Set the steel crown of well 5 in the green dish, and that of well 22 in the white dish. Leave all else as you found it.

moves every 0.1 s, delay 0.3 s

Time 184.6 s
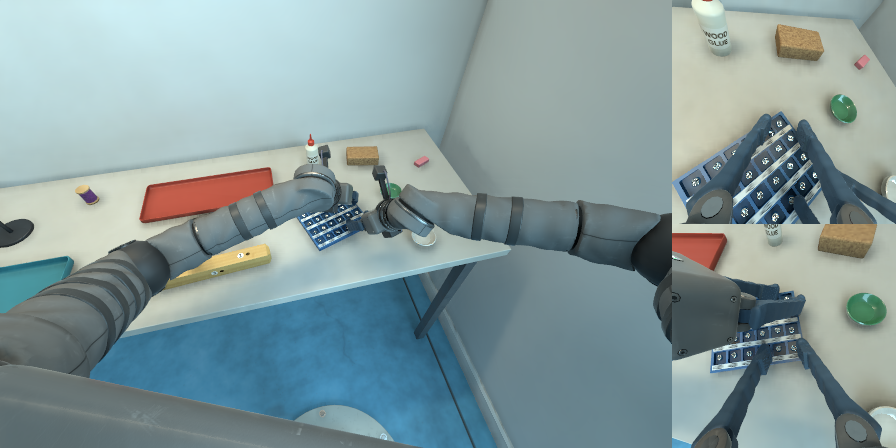C551 R510651372468578554586500552040e603577300 L502651394527573562596485476040e412610312

L503497498499500494500
L503496498498500492500
L503495497498500490500
L504495497497500490500
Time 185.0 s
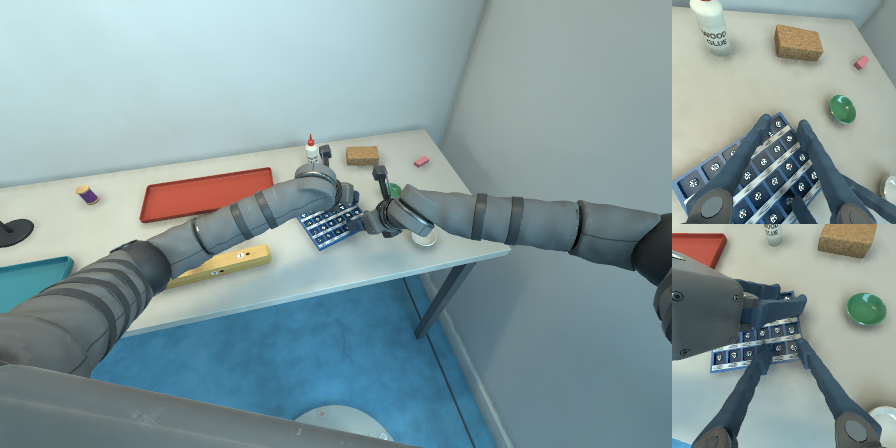C551 R510651371468578554586500552040e603577300 L502651394528573562596484477041e412610312

L503496497497501490500
hold
hold
L503501498499500498500
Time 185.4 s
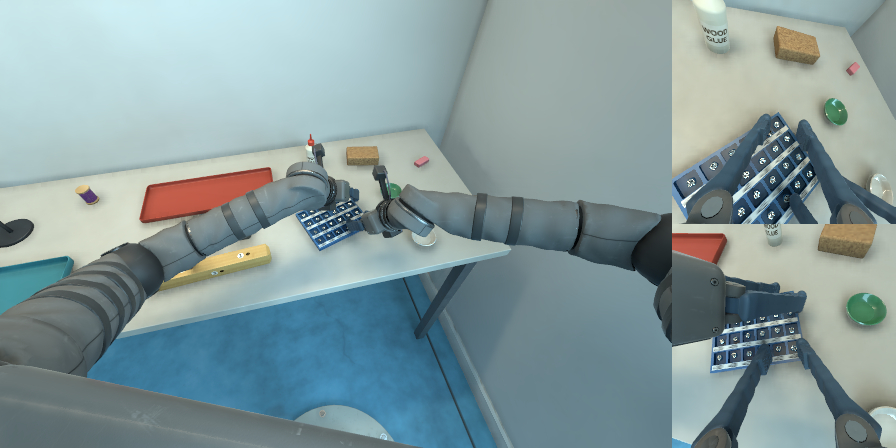C551 R510651371468578554586500552040e603577300 L502649394534572561594474477041e410610311

hold
hold
L503500498499500497500
L503498498499500496500
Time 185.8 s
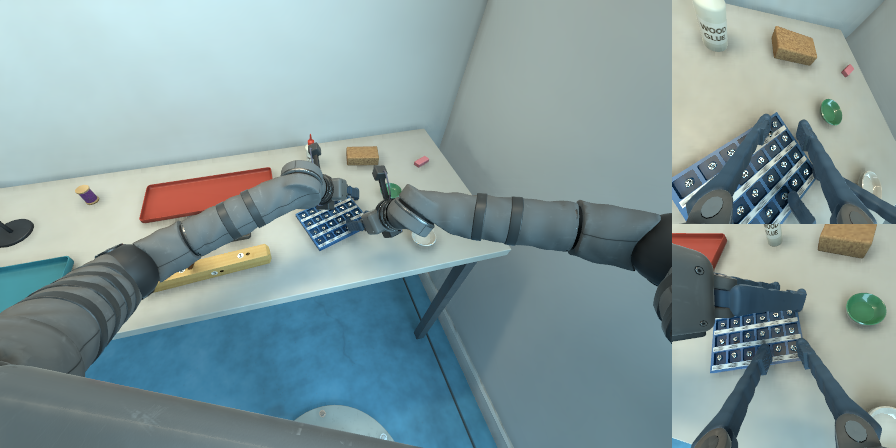C551 R510651371468578554586500552040e603577300 L503648393538571560593470477041e408610310

L503497497
hold
L501498499499500501500
L500497500500501504477
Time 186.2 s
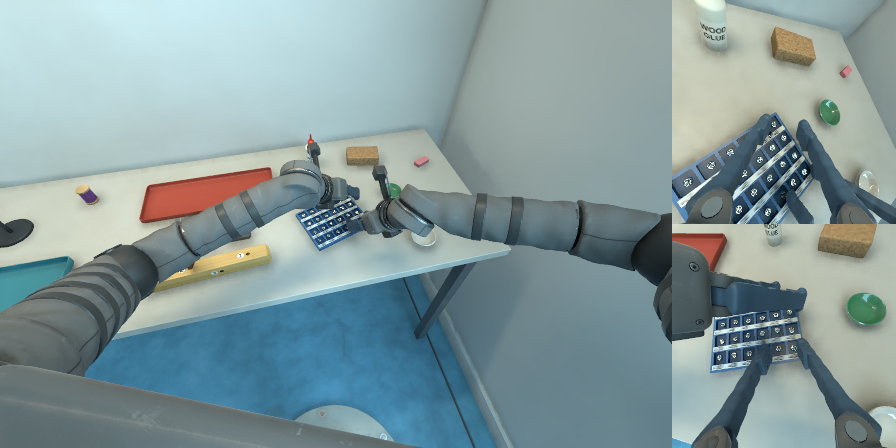C551 R510651371468578554586500552040e603577300 L503647393539570560592468477041e407610310

L498498501501507505500
L496501501502514505500
L493503501502520505500
L493504501502522505500
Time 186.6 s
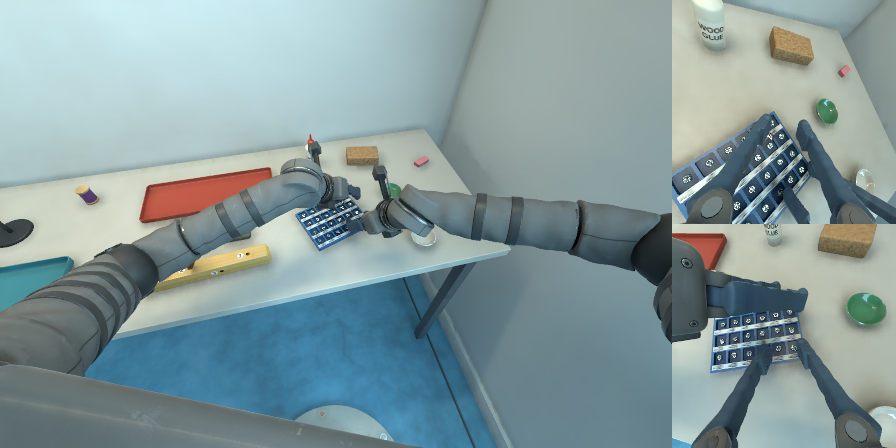C551 R510651371468578554586500552040e603577300 L503646392539571559592469476039e408610310

L493504500502523505500
L493504501502522504500
L494502501501516502500
L497501501501509501500
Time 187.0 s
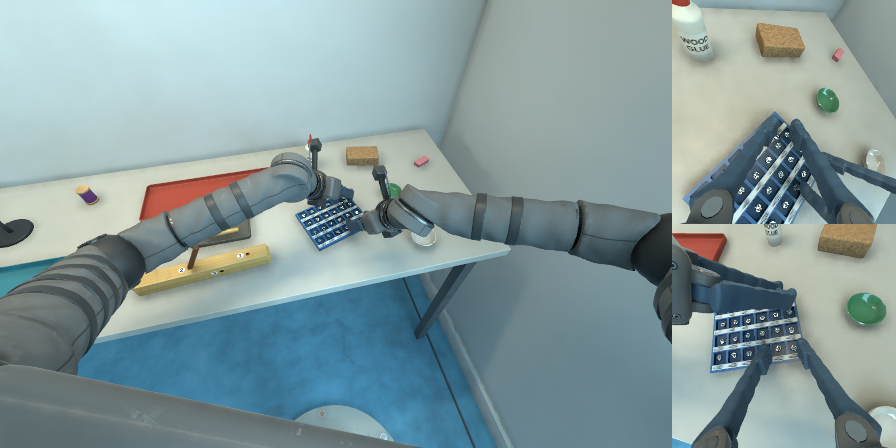C551 R510651371468578554586500552040e603577300 L502647392546572552587476457017e403606312

hold
hold
hold
hold
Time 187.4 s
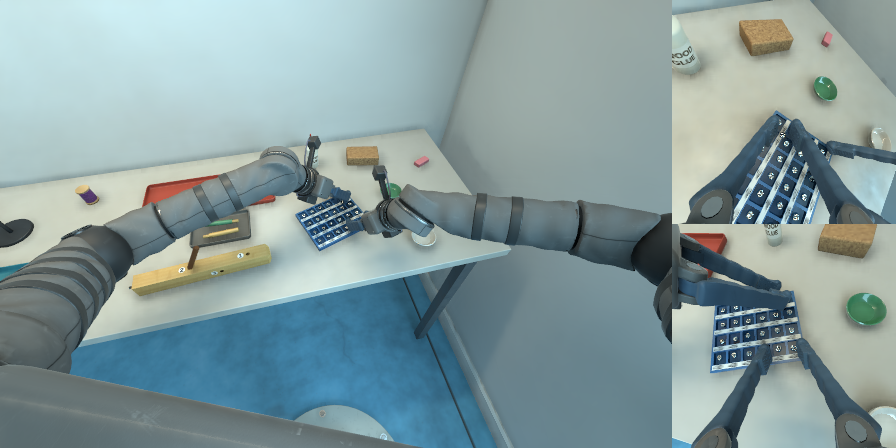C551 R510651371468578554586500552040e603577300 L500648392552573545579479442017e399601313

L502502499504504505500
L503503497507508510500e503495505
L504505497507508509500e503496505
L502507499
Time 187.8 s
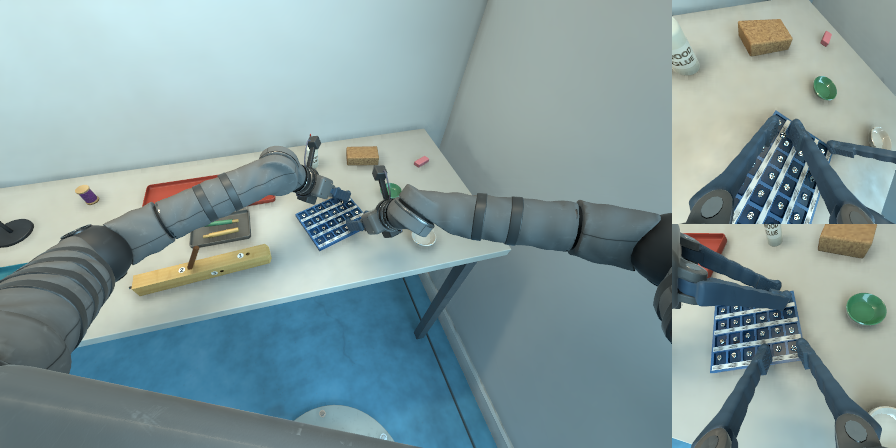C551 R510651371468578554586500552040e603577300 L500648392552573545578481441017e399601313

L500508500
L499507501
L499505501
L498503502
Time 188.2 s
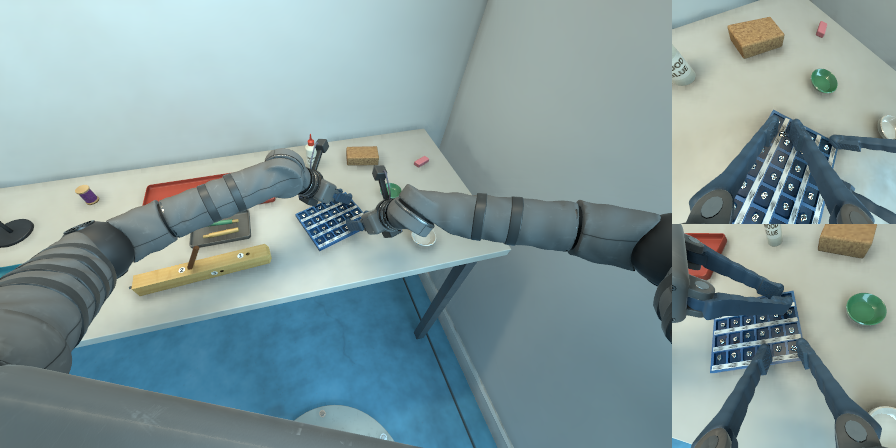C551 R510651371468578554586500552040e603577300 L501650392549574546575491435017e400600314

L497502502
L497501503500500501500
L497501503
hold
